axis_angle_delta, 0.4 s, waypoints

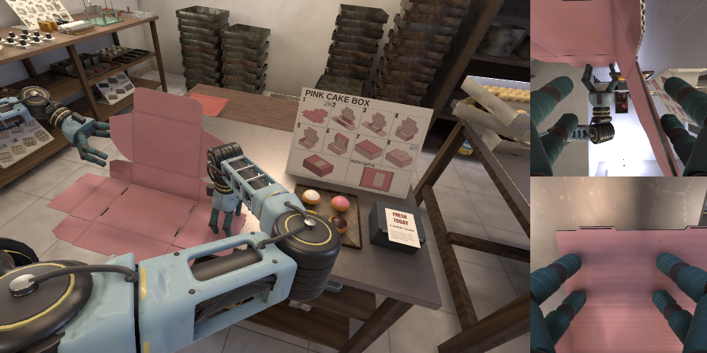R 476 -236 867, 0 0 -100, -100 -1 0, 60, tips 19 -38 131, 19 38 131, -19 39 131, -19 -38 131. L 533 139 979, 2 -87 -50, 100 0 3, 74, tips 19 45 131, 19 -45 131, -19 -45 131, -19 47 131. Base. Camera 44 -416 1447, 74 15 -66, 26 -96 8

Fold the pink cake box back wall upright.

right position: -0.1 -0.1 -0.7; rotation: 0.65 -0.65 -0.39 0.3; gripper: 6.0; thumb: 0.0 0.0 0.0; index: 0.0 0.0 0.0; middle: 0.0 0.0 0.0; ring: 0.0 0.0 0.0
left position: -3.6 -0.1 0.9; rotation: -0.43 0.14 -0.89 0.7; gripper: 7.4; thumb: 0.0 0.1 -0.1; index: 0.0 0.0 0.0; middle: 0.0 0.0 0.0; ring: 0.0 -0.2 0.0
base: 0.0 0.0 0.0
